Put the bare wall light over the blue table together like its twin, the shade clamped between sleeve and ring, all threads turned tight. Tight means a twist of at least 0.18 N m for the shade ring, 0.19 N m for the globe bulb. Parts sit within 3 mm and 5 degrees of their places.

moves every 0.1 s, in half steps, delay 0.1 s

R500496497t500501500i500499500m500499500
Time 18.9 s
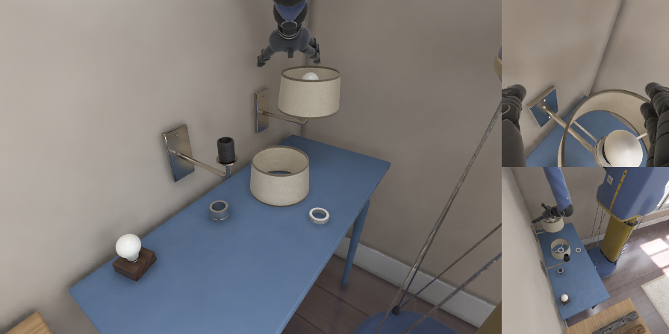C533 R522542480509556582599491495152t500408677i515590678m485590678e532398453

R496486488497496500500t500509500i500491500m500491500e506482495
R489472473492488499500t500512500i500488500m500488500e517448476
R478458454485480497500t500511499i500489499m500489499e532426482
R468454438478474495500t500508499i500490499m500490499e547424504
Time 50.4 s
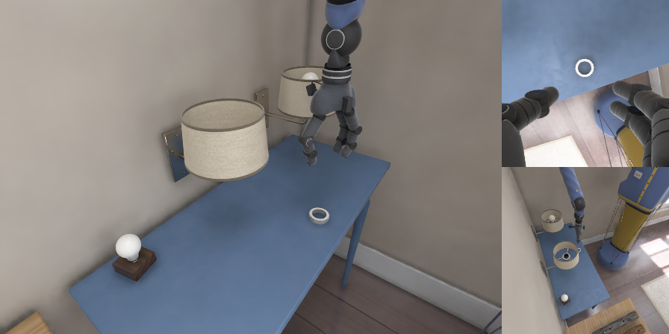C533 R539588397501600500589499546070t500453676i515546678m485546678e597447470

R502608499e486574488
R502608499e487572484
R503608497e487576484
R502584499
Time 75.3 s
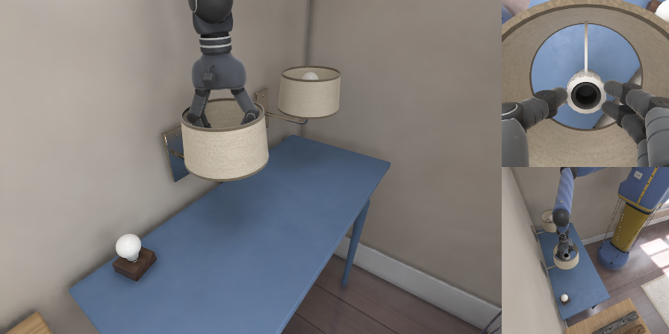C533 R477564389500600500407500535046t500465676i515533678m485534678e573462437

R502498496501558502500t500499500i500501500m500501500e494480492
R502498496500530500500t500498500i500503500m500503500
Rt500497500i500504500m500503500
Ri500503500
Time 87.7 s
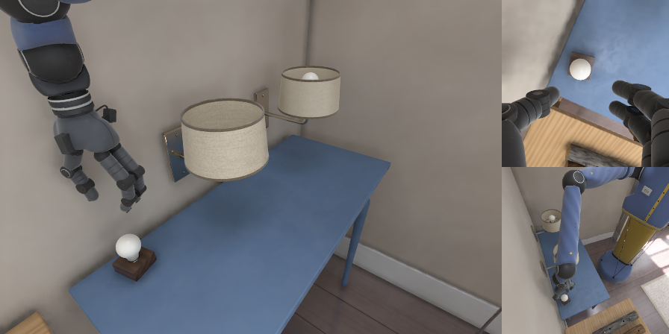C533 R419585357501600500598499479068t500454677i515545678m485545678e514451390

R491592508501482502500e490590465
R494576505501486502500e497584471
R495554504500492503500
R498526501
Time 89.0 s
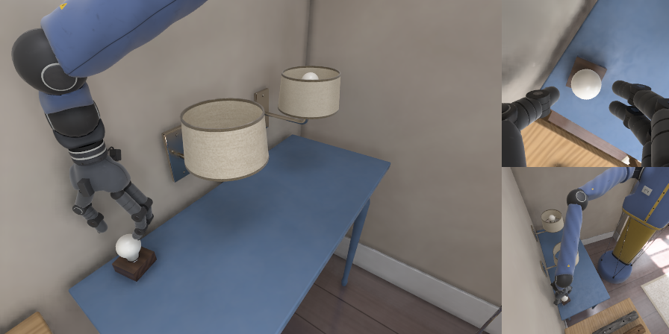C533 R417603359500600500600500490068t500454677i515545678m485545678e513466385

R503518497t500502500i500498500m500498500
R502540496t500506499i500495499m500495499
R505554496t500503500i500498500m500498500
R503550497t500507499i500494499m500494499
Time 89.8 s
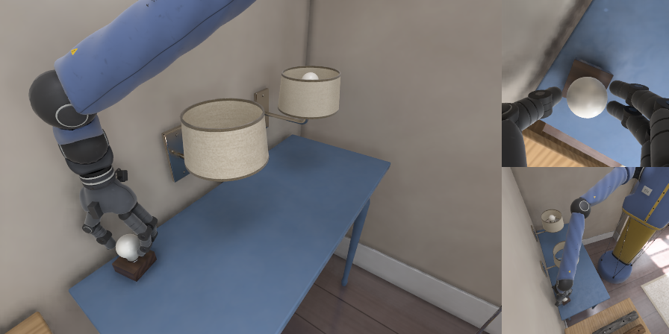C533 R417617358500600500600500490063t500456676i515542678m485542678e513478379

hold
Rt500504500i500496500m500496500
Rt500512500i500488500m500488500
hold
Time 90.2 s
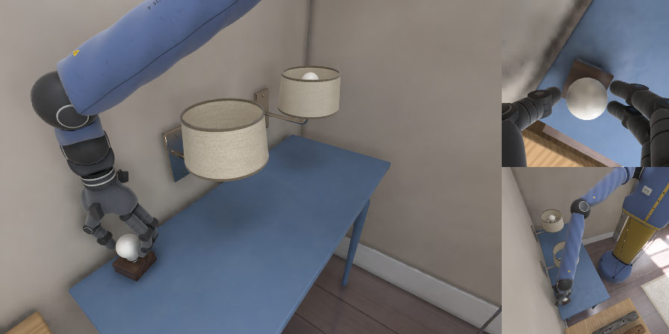C533 R417617359500600500600500490060t500458676i515541678m485541678e513479379

Rt500512500i500488500m500489500
Rt500501500i500500499m500500499
Rt500506498i500497499m500497499
Rt500511496i500494498m500493498
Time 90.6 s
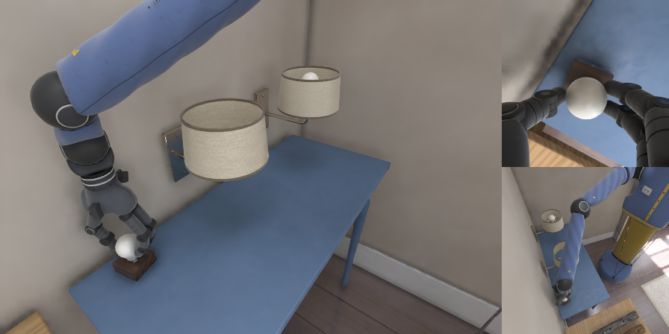C533 R417617358500600500600500490048t500464677i515534678m485535678e513479379

Rt500512496i500492498m500492498
Rt500513497i500489498m500489498
Rt500512497
hold
Ri500490498
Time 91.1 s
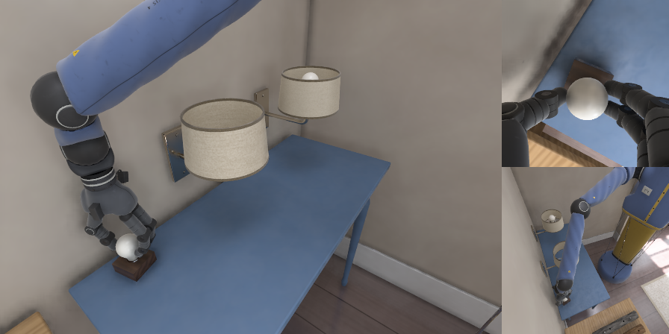C533 R417617358500600500600500490045t500466676i515533678m485534678e513479379

hold
R503492497
R503470497
R503442497500498500500
R508412494500488500500
R516396487500474500500
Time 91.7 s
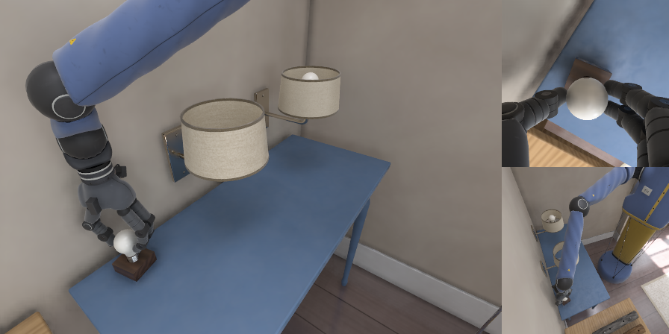C533 R417610358500600500600500492045t500466676i515533678m485534678e513470384

R520388484500466500500
R522388480499466498500
R521388481499466498500
R519390479500464497500
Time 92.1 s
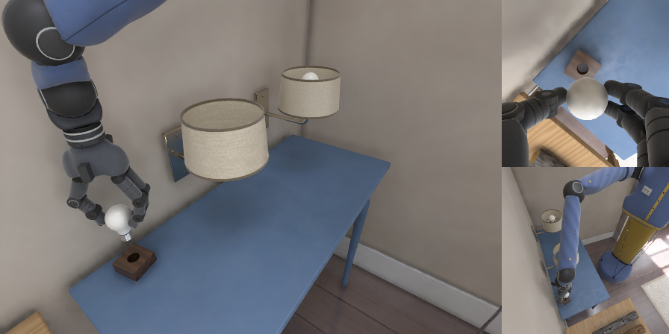C533 R421587355499600500599501515045t500466676i515533678m485534678e515450393

R521390478500464497500
R522390477500464497500e509418498
R522388480499464498500e510416497
R522388480499464498500
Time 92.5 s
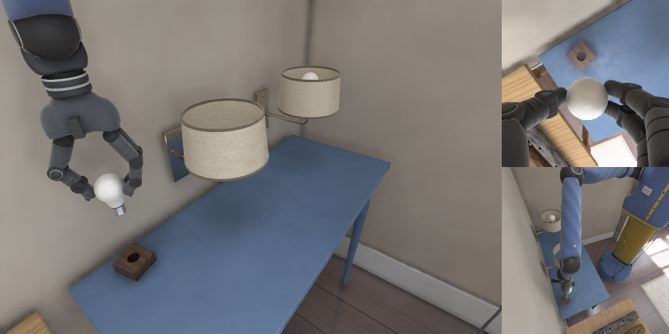C533 R425565351499600500592501540045t500466676i515533678m485534678e518431395

R526388484500466497500
R531392491502466499500
R540396501499464498500
R552404517499464498500
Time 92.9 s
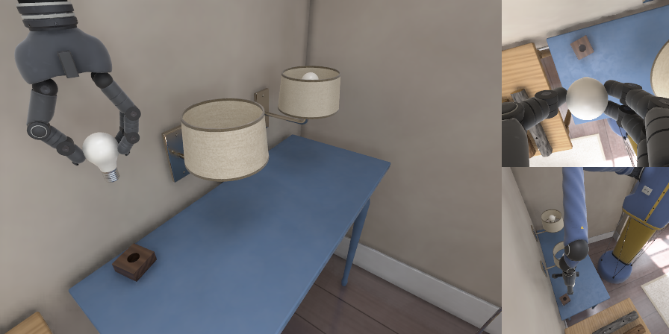C533 R430545349499600501581501559045t500466676i515533678m485534678e522418397

R564418535500464497500
R573434549500464497500e553436550
R577452561500466497500
R579468570499466498500e558478579
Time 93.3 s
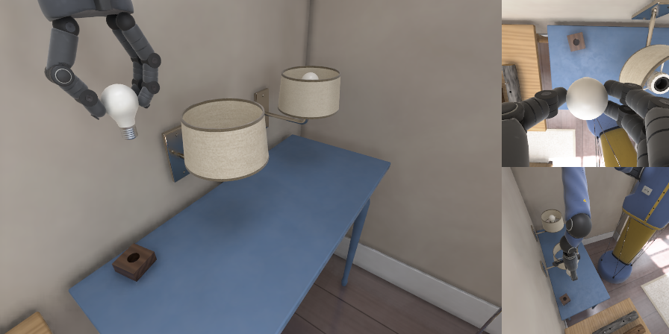C533 R442528355499600500563500578045t500466676i515533678m485534678e533402407

R580480574499464498500e558502592
R580488577500464497500e561502585
R580494577500466497500e561498576
R579502573500466497500e561520582
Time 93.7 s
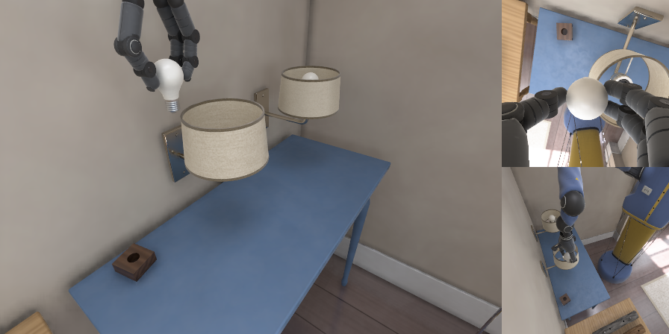C533 R461523373499600500538500592045t500466676i515533678m485534678e551397429

R569516563502470499500e552532574
R557530552502474499500
R539542536500476497500
R526550523500478497500e508544532
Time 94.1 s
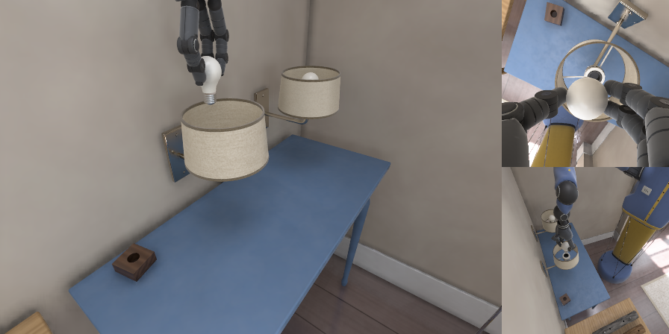C533 R474528386499600500518500598045t500466676i515533678m485534678e560402442

R517554512502484499500e498560530
R509548505500490500500e495550519
R504528499500494500500e495530509
hold
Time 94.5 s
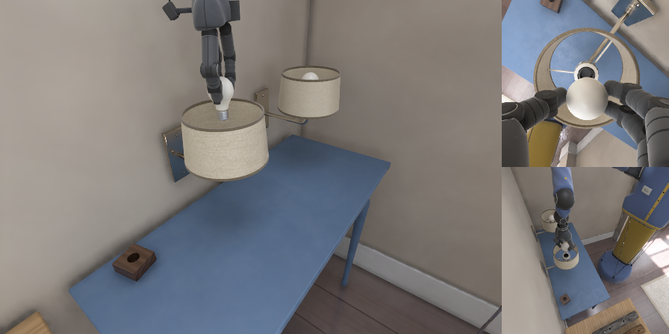C533 R477539389500600500507500600045t500466676i515533678m485534678e560411446

hold
R502496496
hold
hold
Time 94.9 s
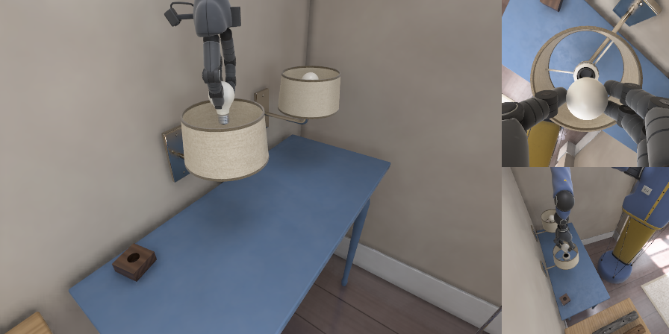C533 R477539389500600500506500600045t500466676i515533678m485534678e560411446

hold
R500498497
hold
hold
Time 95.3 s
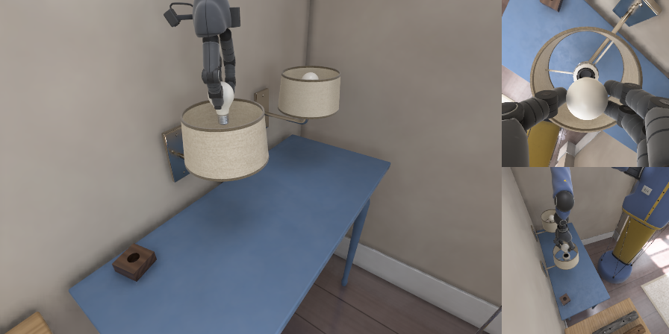C533 R476540389500600500506500600045t500466676i515533678m485534678e559411446

hold
R502514496
R502530496
R502540496
R500538497
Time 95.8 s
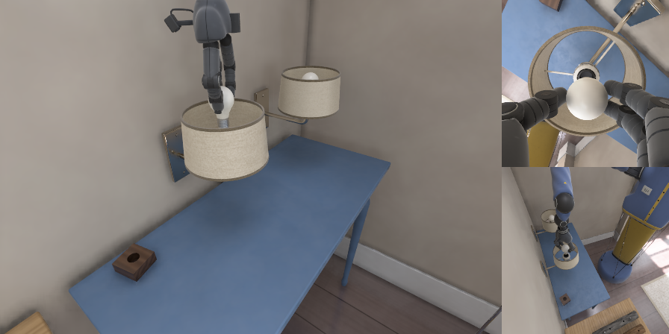C533 R476544389500600500506500600045t500466676i515533678m485534678e558414445

R502530499
R503524497
R503520497
R502516496500504503500
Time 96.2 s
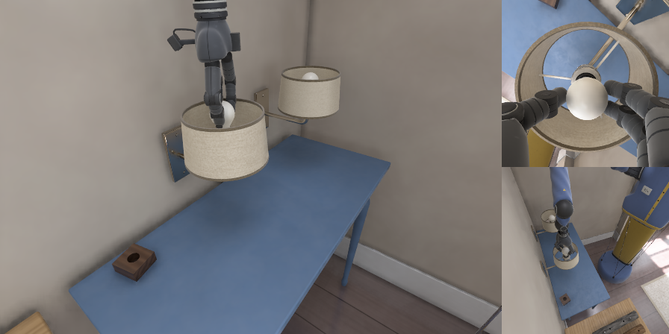C533 R476550389500600500506500600045t500466676i515533678m485534678e557417446

R500508497501524502500
R500502497500548500500e498516504
R499498498500572500500
R499498498500590500500
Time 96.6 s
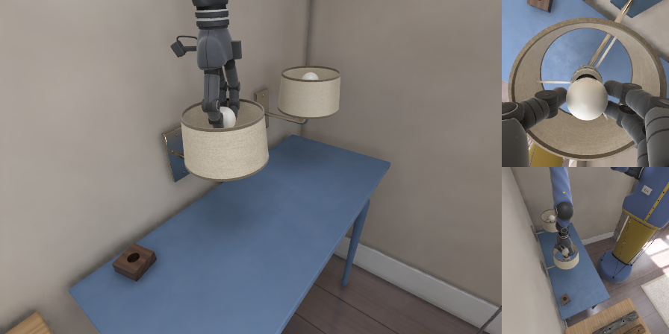C533 R476553389500600500529500596045t500466676i515533678m485534678e556421447

R497498500500600500500
R498498501500604500500e503528510
R500498500501604502500
R500498500503602500500
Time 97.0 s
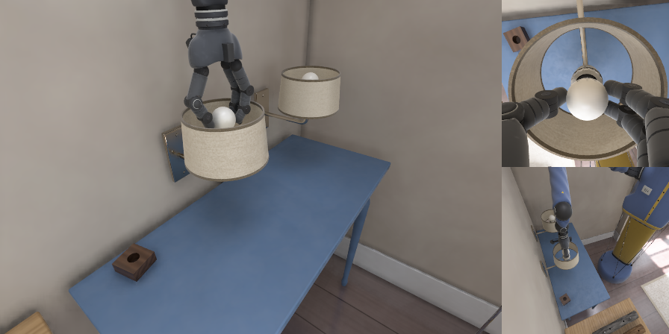C533 R476553389500600500585500553045t500466676i515533678m485534678e557426449

R500498500502602499500
R500498500500602500500e502528509
R501498502500602500500
R501498502500602500500
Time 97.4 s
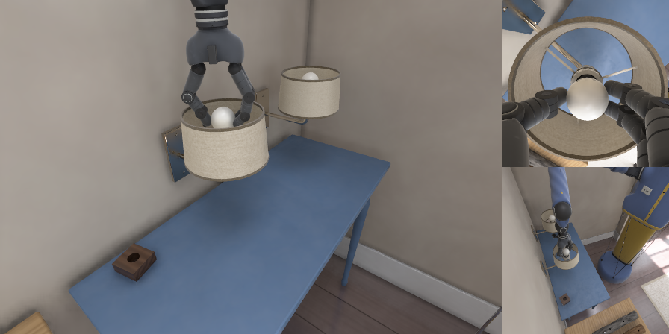C533 R476553390500600500598500482045t500466676i515533678m485534678e558432451

R503498500500602500500e502526506
R503498500502602499500
R503498500502602499500
R504498499500602500500e501526504
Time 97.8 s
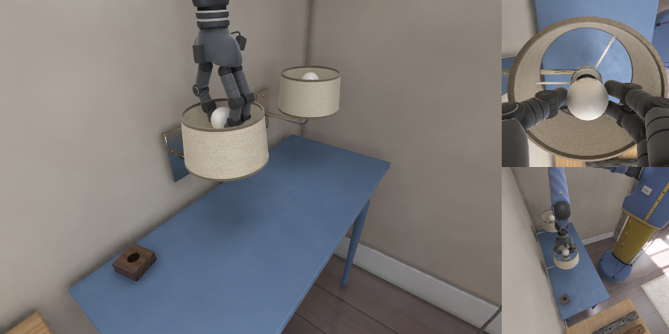C533 R476553390500600500561500421045t500466676i515534678m485534678e559437453

R503498497500602500500
R503498497502602499500
R503498497502602499500e500520503
R503498497502602499500
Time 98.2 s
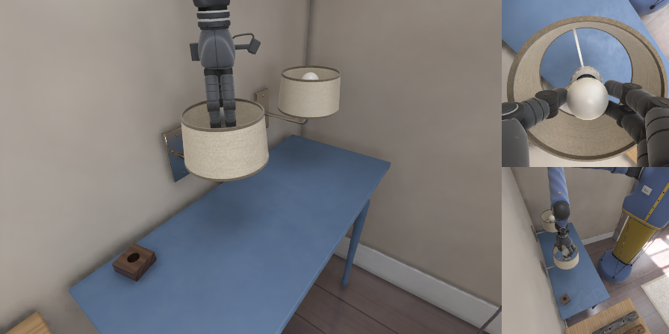C533 R477553390500600500492500400045t500466676i515534678m485534678e560441454

R503498497501602502500
R503498497501602502500e504520505
R502498496500602500500
R502498496500600500500e500516500
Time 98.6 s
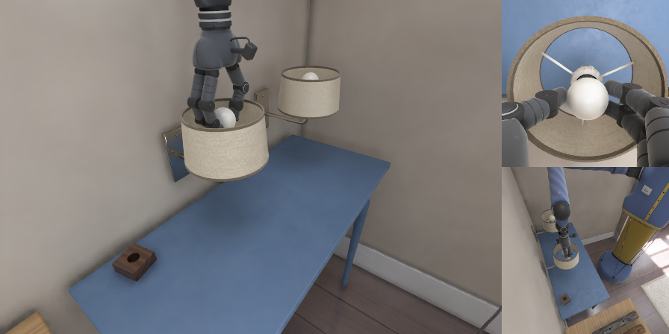C533 R477554390499600500434500425045t500466676i515534678m485534678e560444455

R502498496500596500500e496490495
R502498496500596500500e497488497
R499498496500598500500
R502498496500590500500e499502498
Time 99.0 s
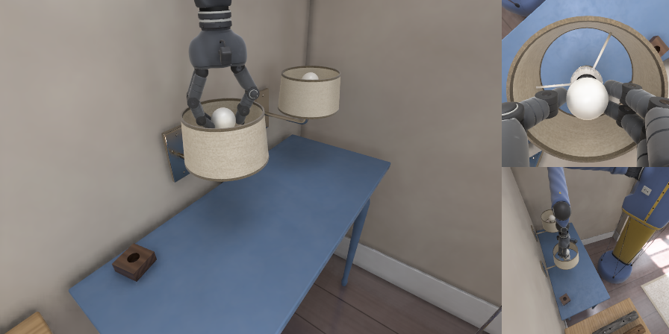C533 R477554389499600500400499495045t500466676i515533678m485533678e560444454

R500498497500574500500e492476491
R500496497500548500500e492470491
R500496497500522500500
hold
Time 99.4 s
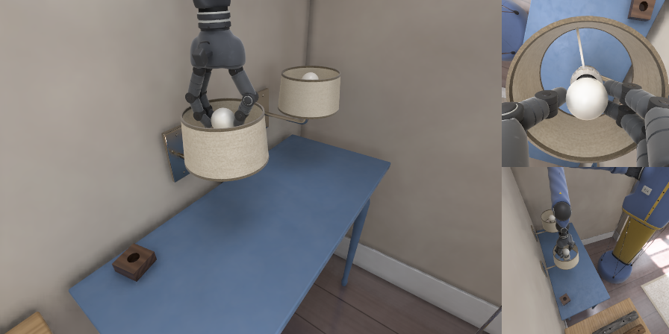C533 R477554389500600500408500539045t500465676i515533678m485533678e559439453

hold
Rt500511498i500491498
R500498497500496500500t500505499i500496499m500496499e496492495
R500498497500492500500t500500499i500501500m500501500e497476493
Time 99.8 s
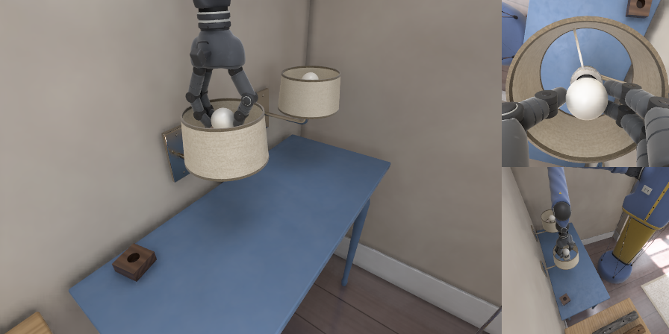C533 R477554389500600500408500540045t500465676i515533678m485533678e559438453

R500496497501484502500t500499500i500502500m500502500e494472489
R502494499501472502500t500498500i500503500m500503500
R502492499500444500500t500497500i500504500m500504500e499480496
R500492500500418500500i500503500e497480493
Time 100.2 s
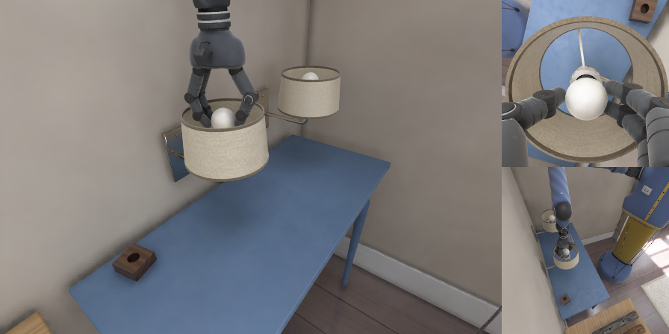C533 R477554389500600500403500525050t500463676i515535678m485535678e558433452

R502494499500404500500e497480493
R502496499500402500500i500501500
R502496499500400500500i500501500e495480491
R500496497500400500500
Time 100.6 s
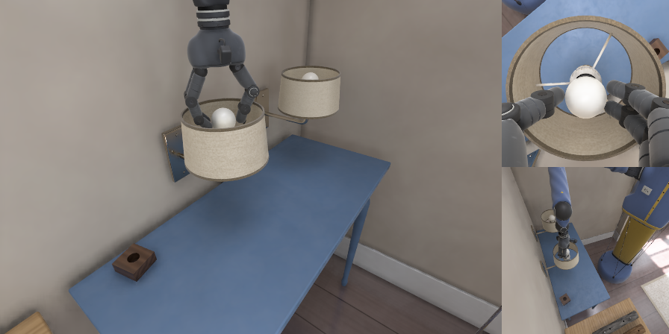C533 R477553390500600500406500466054t500461676i515537678m485538678e558429451

R500496497500402500500
R502496499500406500500
R502496499498408501500
R500496497498406501500
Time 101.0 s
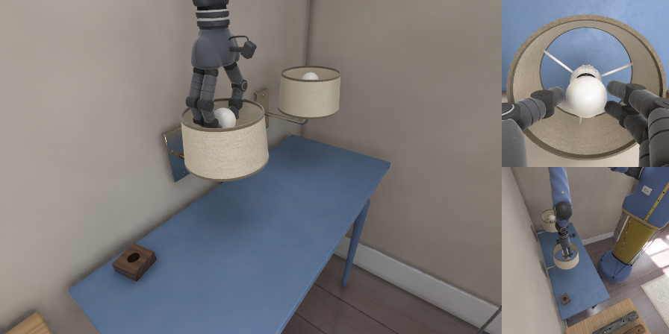C533 R477553390500600500459500409055t500461676i515538678m485538678e558424449

R502498499500402500500
R502498496500398500500e493474485
R501496494500398500500
R502494496500398500500
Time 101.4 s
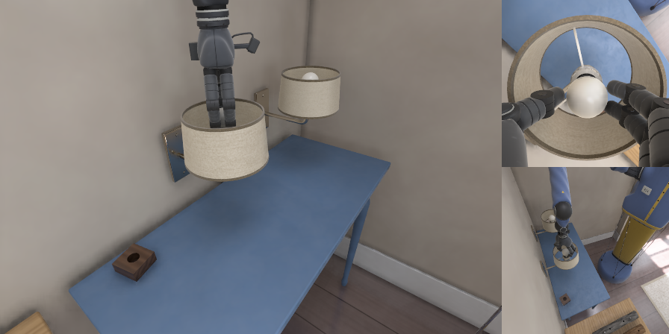C533 R477553390500600500529500404055t500461676i515538678m485538678e557419446

R500496497500396500500e496476488
R502498499500396500500
R502496496498398501500e492476483
R502498496498398501500
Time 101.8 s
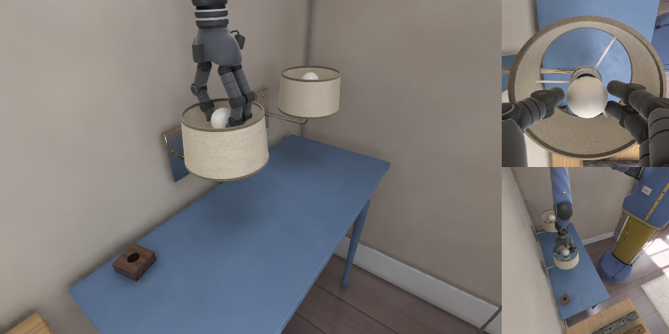C533 R476553390500600500582500443055t500461676i515538678m485538678e556415444

R500496497500398503500e492474481
R502498496501396502500
R503496495500396500500
R503496495500398500500e492472478
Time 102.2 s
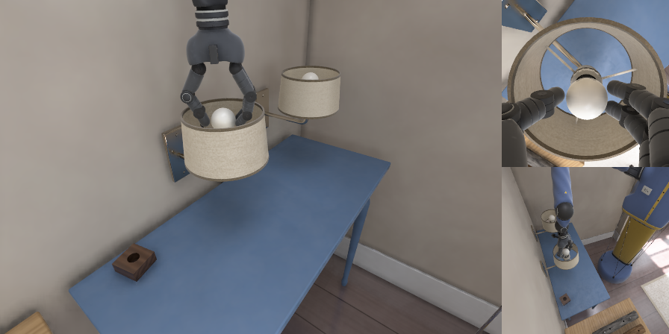C533 R476553390500600500597500523055t500461676i515538678m485538678e554407439

R503496497498398501500
R500496497498396501500
R503496497500402500500t500504500i500495500m500495500
R503496497500420500500e496504498
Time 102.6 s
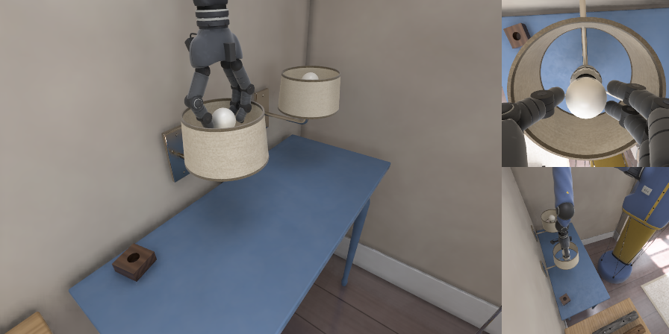C533 R476553389500600500556500583055t500461676i515538678m485538678e553401434

R502496496500442500500i500495500e501526517
R502500499500466500500t500501500i500499500m500499500
R502498499500490500500t500505499i500496499m500497499
R500498497500522500500t500510497i500493498m500493498
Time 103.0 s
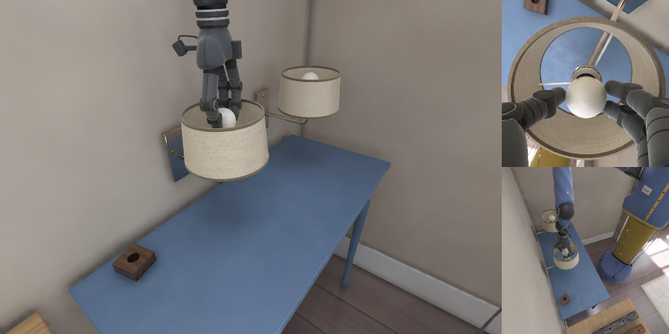C533 R477553389500600500522500598049t500463676i515534678m485534678e554403436

R500498497500552500500t500513497i500492498m500492498
R500498497500578500500t500513497i500491498m500491498
R502496499503596500500
R502496499503604500500m500490498e502534519
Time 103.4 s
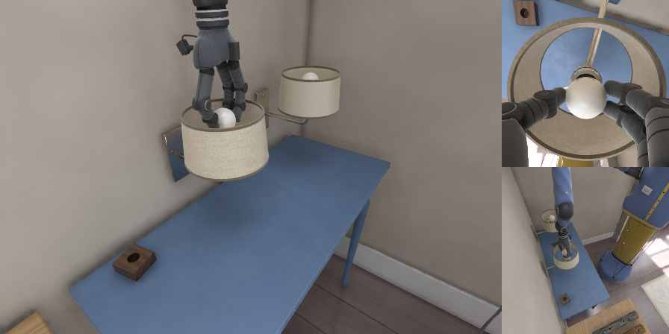C533 R476553389500600500560500580046t500465676i515533678m485534678e555409440

R500498497500604500500
R500498497500604500500e504534517
R502498499502604499500
R502498499502604499500
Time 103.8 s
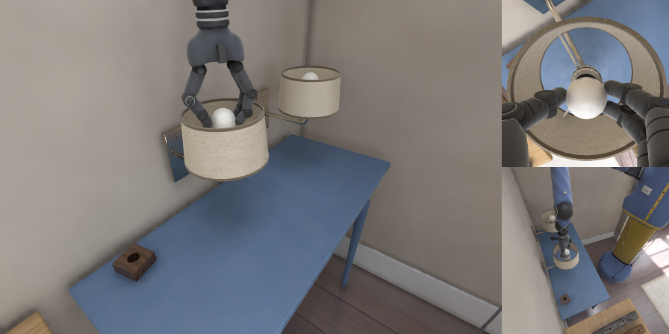C533 R476553390500600500599501517046t500465676i515533678m485534678e556415444

R502498499502604499500e501534514
R502498499500604500500
R502498499500602500500e502530512
R503498497502602499500
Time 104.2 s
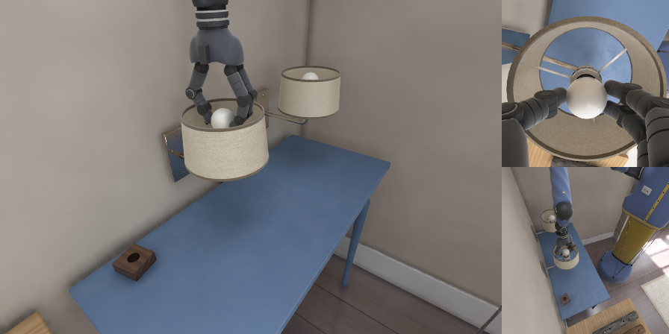C533 R476553390499600500583500445046t500465676i515534678m485534678e557421448

R502498496502602499500
R500498497500600500500e500532510
R502496499500600500500
R500498497500600500500
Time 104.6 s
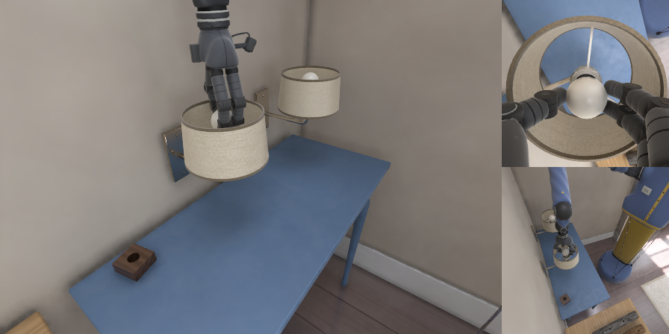C533 R477553390500600500533500406046t500465676i515534678m485534678e558425449

R500498497500598500500e499528506
R500498497502598499500
R500498497502600499500e498526504
R500498497500600500500
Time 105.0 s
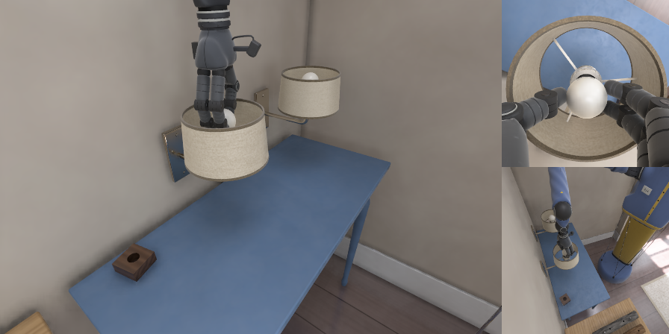C533 R477553390500600500455500411046t500465676i515534678m485534678e558432451

R500498497500598500500e503522507
R500498497500598500500
R500498497501600502500
R500498497501600502500e502524506
